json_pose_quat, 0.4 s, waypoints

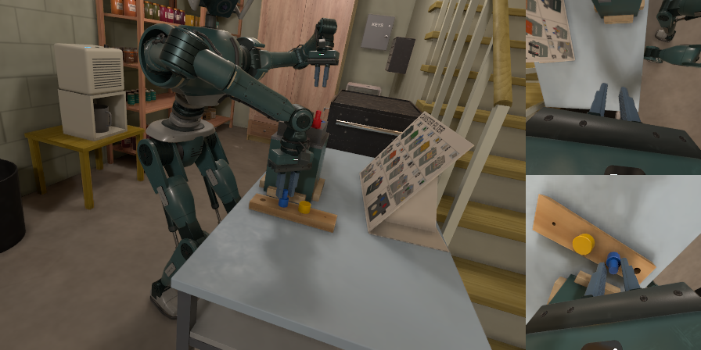R 502 -194 65, 0 1 -100, -52 -85 -1, 27. L 350 298 316, 15 -15 -98, -99 -3 -15, 22. Base. Camera 817 -897 433, -45 80 -39, 84 53 13
{"right": {"position": [0.502, -0.194, 0.065], "rotation": [0.003, -0.962, 0.271, 0.000], "gripper": 0.027}, "left": {"position": [0.350, 0.298, 0.316], "rotation": [0.001, 0.709, -0.698, 0.105], "gripper": 0.022}, "base": [0.000, 0.000, 0.000]}

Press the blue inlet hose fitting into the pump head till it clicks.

{"right": {"position": [0.502, -0.194, 0.062], "rotation": [0.000, -0.964, 0.267, -0.001], "gripper": 0.007}}
